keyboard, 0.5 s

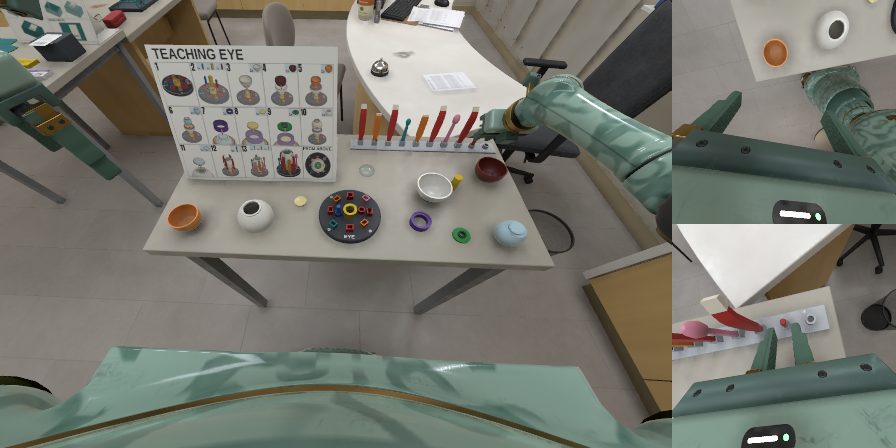R 419 416 544, 3 82 57, 100 0 -5, 21. L -350 210 238, 0 100 0, 89 0 -45, 110. Base. Camera 479, 0 86 52, 100 0 0

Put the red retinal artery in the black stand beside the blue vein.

R> f19 w13 x21
